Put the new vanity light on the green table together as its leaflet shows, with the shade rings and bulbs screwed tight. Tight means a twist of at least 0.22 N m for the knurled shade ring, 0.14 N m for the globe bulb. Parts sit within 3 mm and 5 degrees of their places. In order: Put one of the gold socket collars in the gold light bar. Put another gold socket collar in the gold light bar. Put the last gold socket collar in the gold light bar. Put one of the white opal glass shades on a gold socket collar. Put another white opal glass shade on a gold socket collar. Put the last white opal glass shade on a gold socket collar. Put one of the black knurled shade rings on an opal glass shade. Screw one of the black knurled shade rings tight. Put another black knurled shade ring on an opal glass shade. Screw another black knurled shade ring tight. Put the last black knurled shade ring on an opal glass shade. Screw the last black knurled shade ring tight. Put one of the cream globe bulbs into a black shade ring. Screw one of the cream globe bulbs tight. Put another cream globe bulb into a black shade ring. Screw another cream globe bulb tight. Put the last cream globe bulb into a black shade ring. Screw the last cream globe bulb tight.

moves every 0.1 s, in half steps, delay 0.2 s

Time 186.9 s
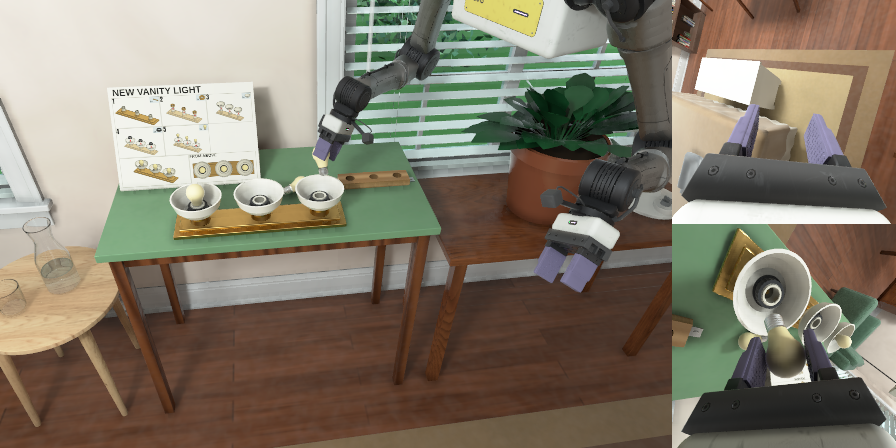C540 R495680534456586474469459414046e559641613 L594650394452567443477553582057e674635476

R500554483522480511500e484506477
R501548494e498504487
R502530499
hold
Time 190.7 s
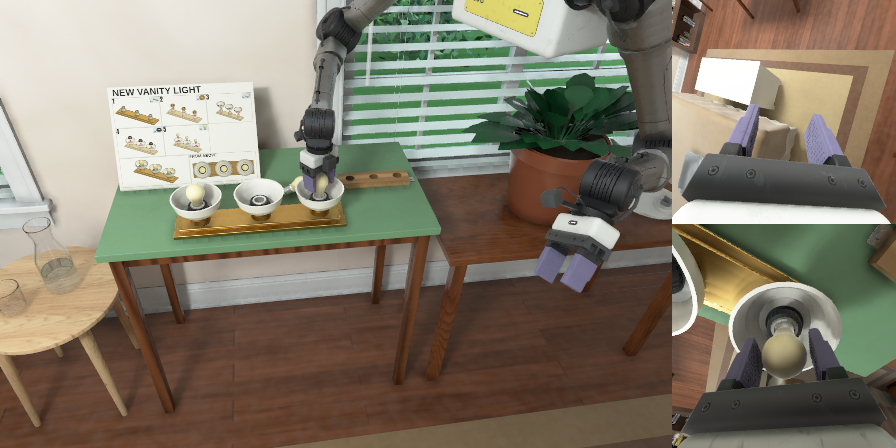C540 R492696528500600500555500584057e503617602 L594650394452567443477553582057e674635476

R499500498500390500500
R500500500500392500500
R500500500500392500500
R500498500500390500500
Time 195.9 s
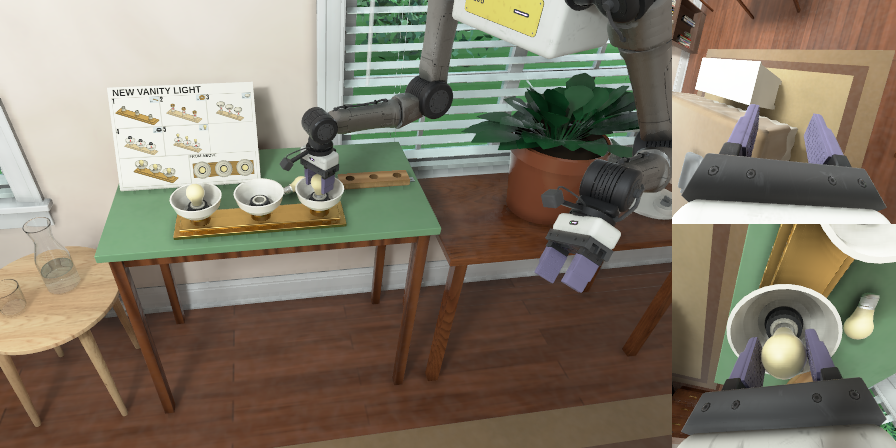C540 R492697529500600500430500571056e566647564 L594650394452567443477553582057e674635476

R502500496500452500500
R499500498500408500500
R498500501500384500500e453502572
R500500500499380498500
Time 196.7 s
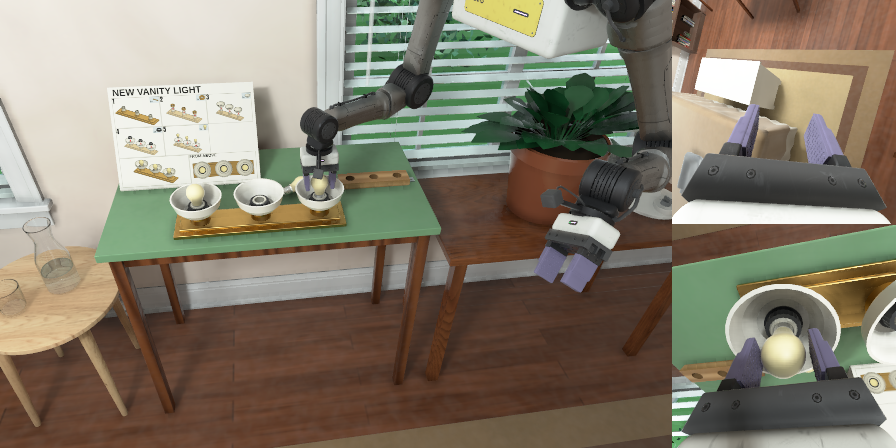C540 R493697528500600500408500461056e552646584 L594650394452567443477553582057e674635475

R499500498499380498500
R500500500499380498500
R500498500499382498500e435470540
R500498500500382500500
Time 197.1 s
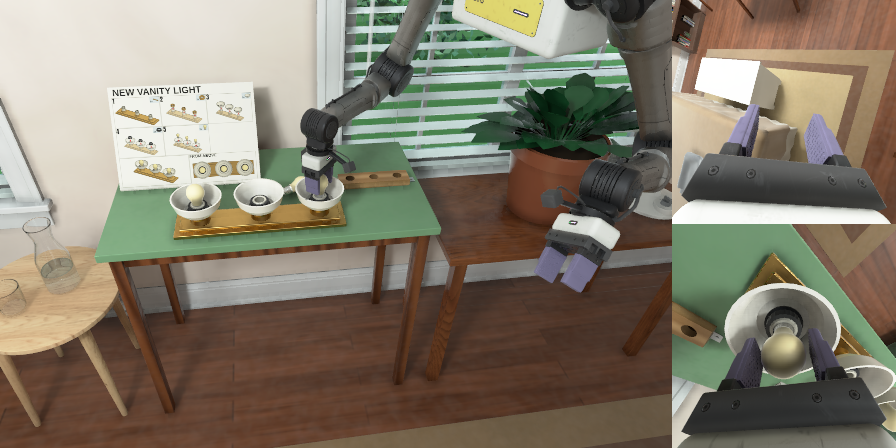C540 R492697528500600500471500404056e539642595 L594650394452567443477553582057e674635475

R500500500500380500500
R500500500499380498500
R500500500499380498500
R498500501500380500500
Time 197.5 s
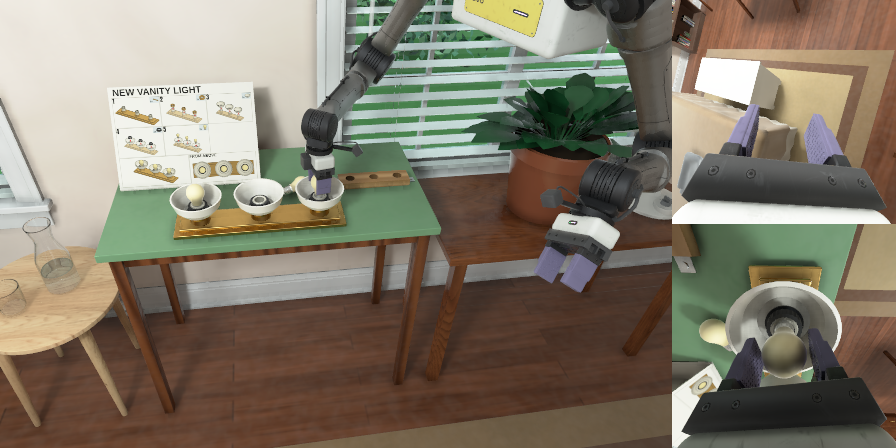C540 R493697528500600500554500416056e527635601 L594650394452567443477553582057e674635475

R500500500500380500500
R500500500500382500500
R500500500500382500500
R500500500500380500500
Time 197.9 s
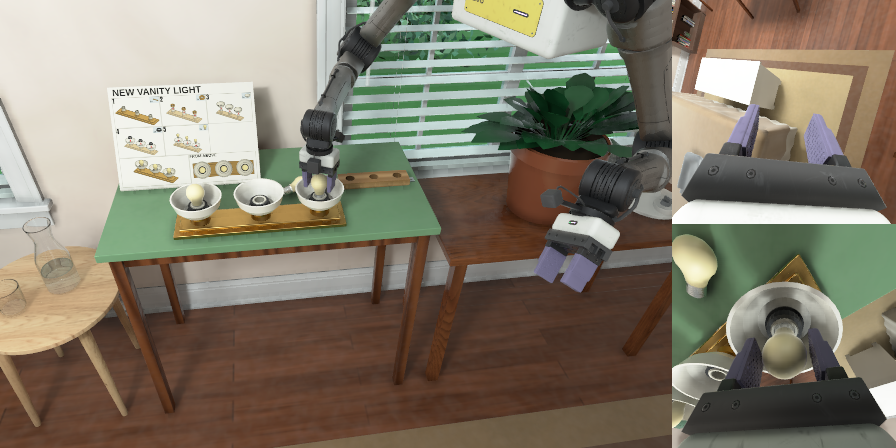C540 R493697528500600500599500486056e517628603 L594650394452567443477553582057e674635475

R500498500500380500500
R500498500500380500500
R500500500502380499500
R500500500502380499500
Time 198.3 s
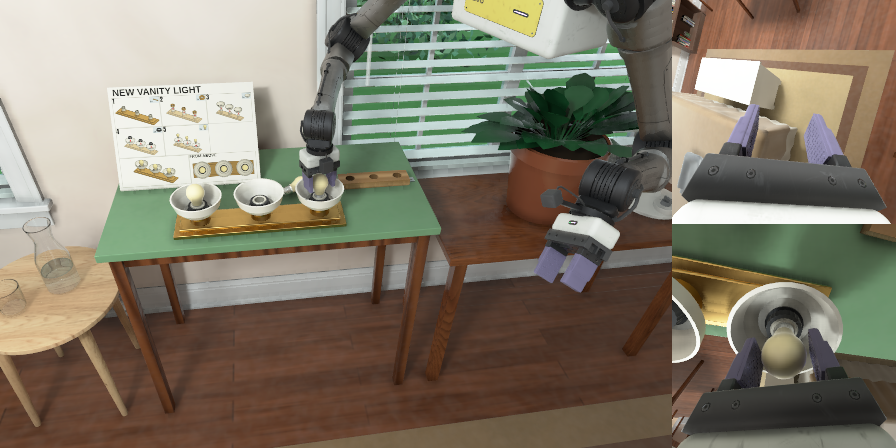C540 R493697528499600500575501567056e509622603 L594650394452567443477553582057e674635475

R499500498500382500500
R498500501500382500500
R500500500500380500500
R500498500500380500500
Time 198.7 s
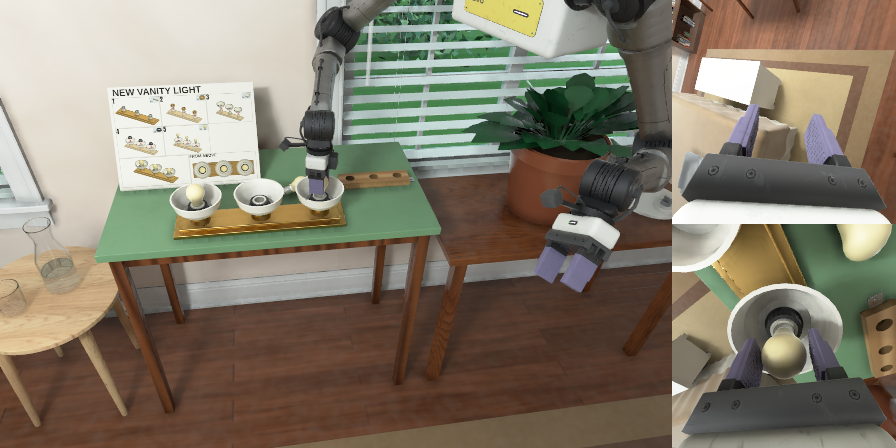C540 R493697528500600500498500600056e502616602 L594650394452567443477553582057e674635475

R500498500500380500500
R500500500500388500484
R500500500500428500500
hold
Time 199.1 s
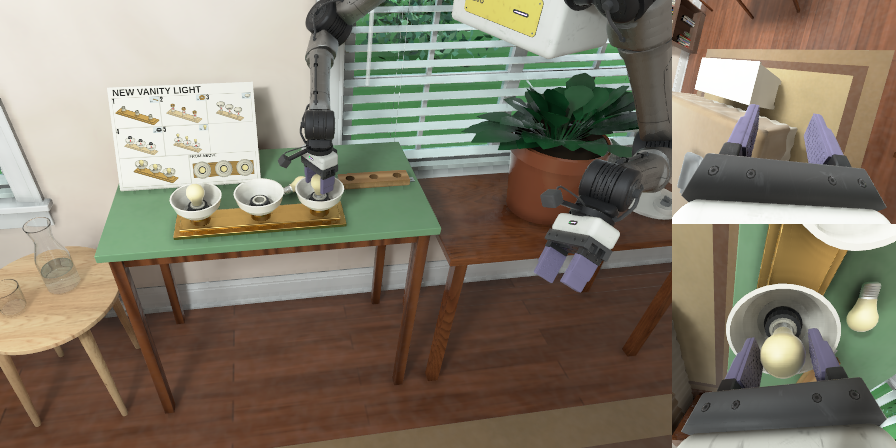C540 R493697528499600500424500564056e496610599 L594650394452567443477553582057e674635475

R500500500
hold
hold
R498500501500500500492
hold
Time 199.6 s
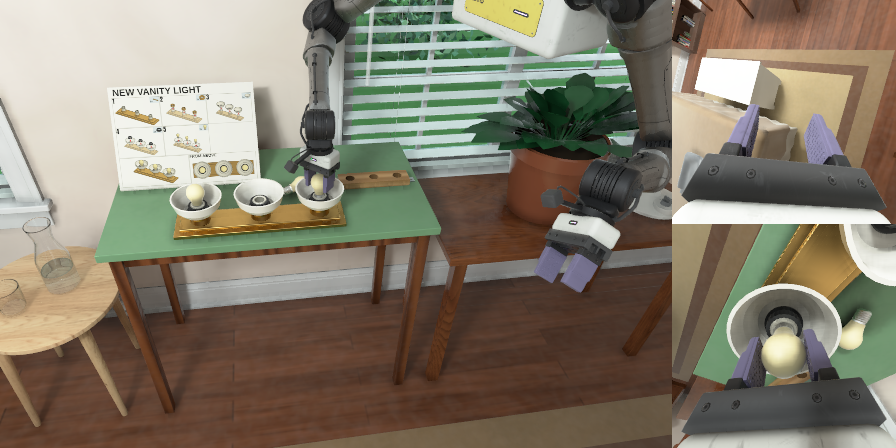C540 R493697528499600500416500555046e496609599 L594650394452567443477553582057e674635475

hold
R498500501500546500500
R498500501500592500500
R498500501500614500500
R498500501499614498500
R498500501499616498500
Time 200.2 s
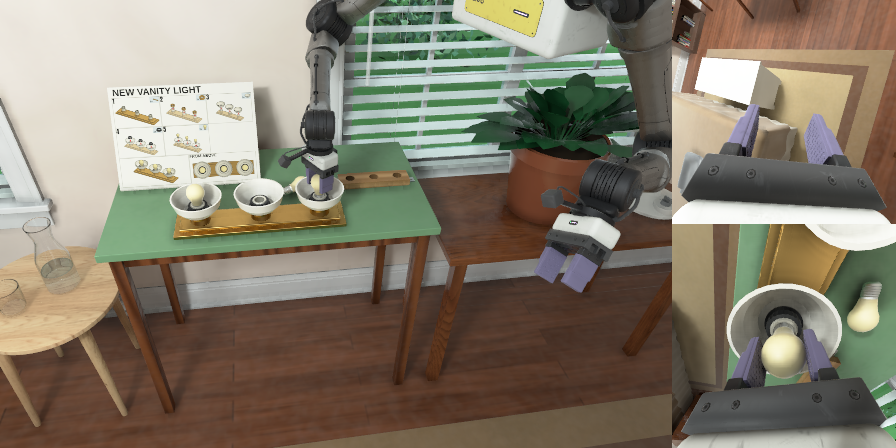C540 R493697528499600500455500589046e499613600 L594650394452567443477553582057e674635475

R498500501499616498500
R498500501500616500500
R498500501500614500500
R498500501498614501500
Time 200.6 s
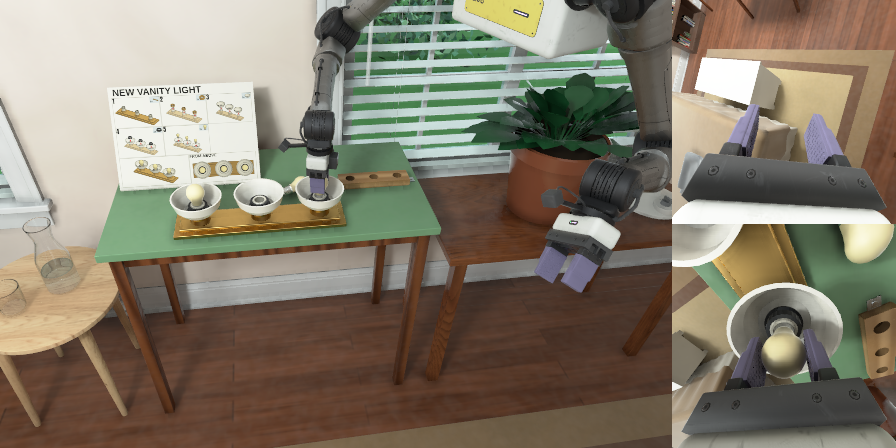C540 R493697528500600500536500593046e505619602 L594650394452567443477553582057e674635475

R498500501500614500500
R498500501500616500500
R498500501498616501500
R498500501498614501500
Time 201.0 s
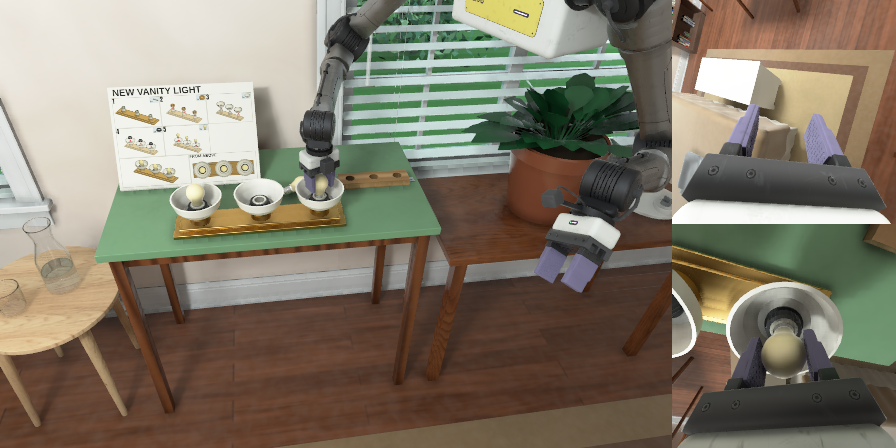C540 R493697528500600500593500537046e512625603 L594650394452567443477553582057e674635475

R498500501500616500500e535526497
R498500501500616500500
R498500501500614500500
R498500501500614500500
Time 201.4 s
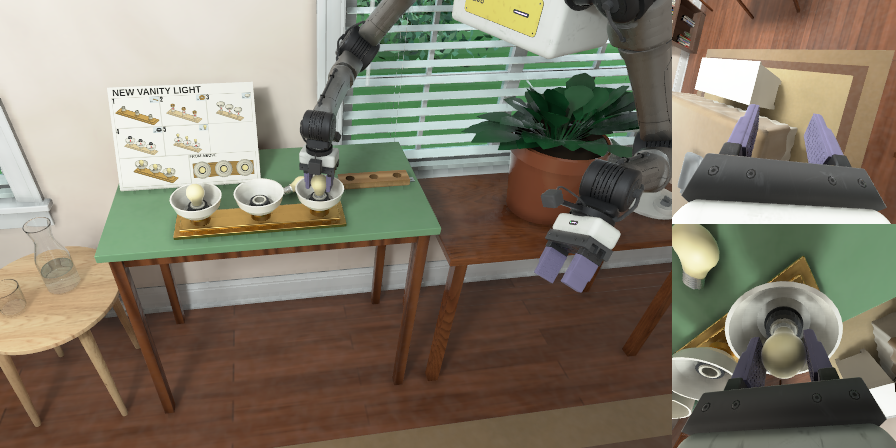C540 R493698528500600500590500456046e520631603 L594650394452567443477553582057e674635475

R498500501500616500500
R498500501500616500500
R498500501500614500500
R498500501500614500500
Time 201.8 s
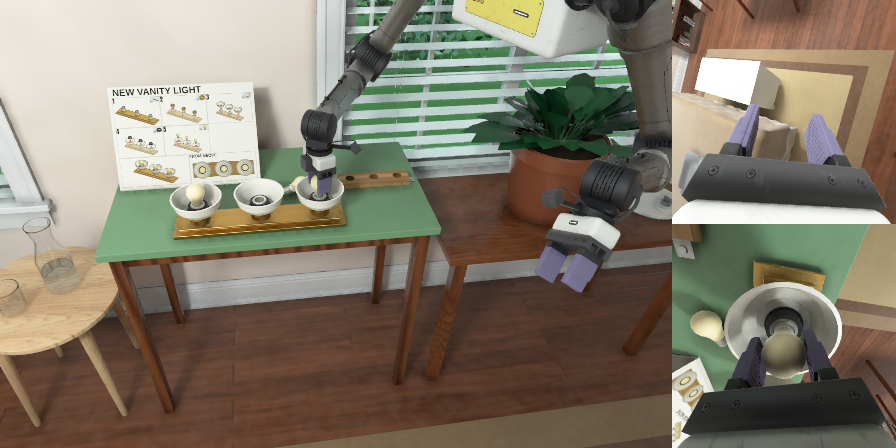C540 R493698528500600500528500404046e530637599 L594650394452567443477553582057e674635475

R500500500500614500500
R500500500500614500500
R500500500500614500500
R500500500500616500500e554518455
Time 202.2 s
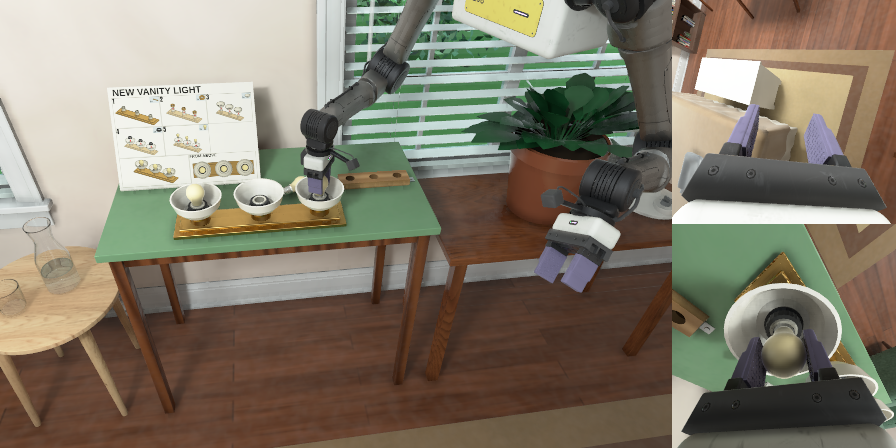C540 R493698528500600500448500414046e543643593 L594650394452567443477553582057e674635475

R500500500500616500500
R500500500500614500500
R500500500500614500500
R497500500500614500500e550506436
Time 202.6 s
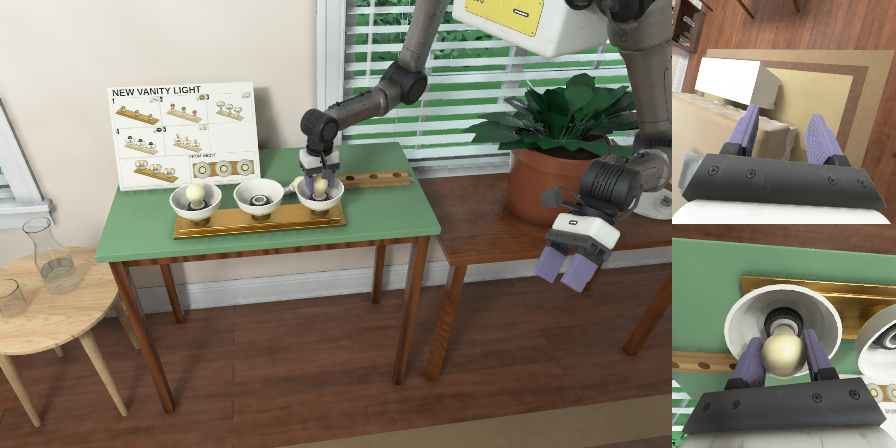C540 R493698528500600500402500481046e554647582 L594650394452567443477553582057e674635476

R497500500500614500500
R497500500498614501500e542498431
R498500501498608501511
R500500500500570500500
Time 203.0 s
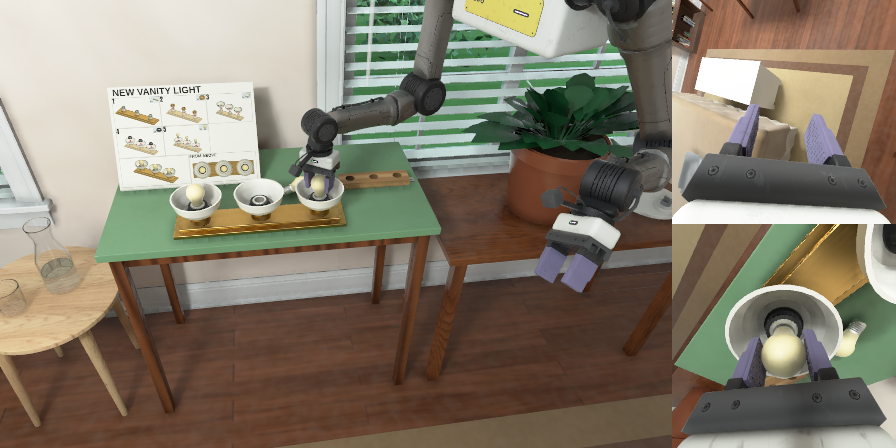C540 R493698528500600500420500559046e564647567 L594650394452567443477553582057e674635476

hold
hold
hold
hold
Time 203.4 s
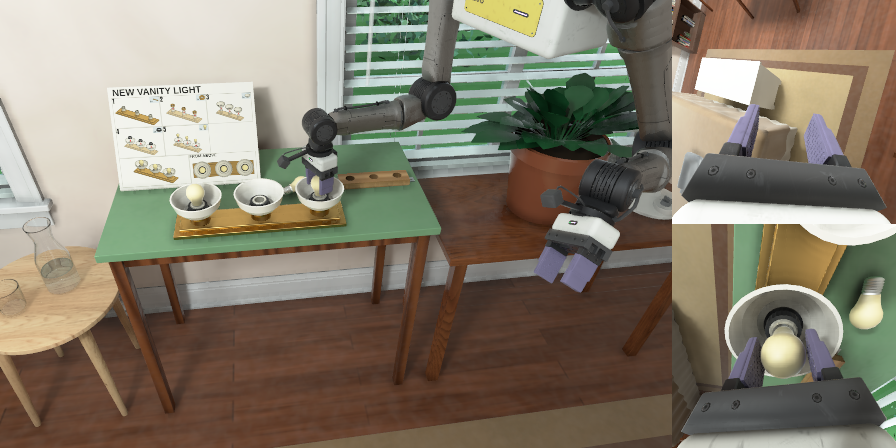C540 R493698529500600500442500581057e567647561 L594650394452567443477553582057e674635475

R499498498498492501500
R497498500498452501500e482504537
R498500501500408500500
R500500503502384499500
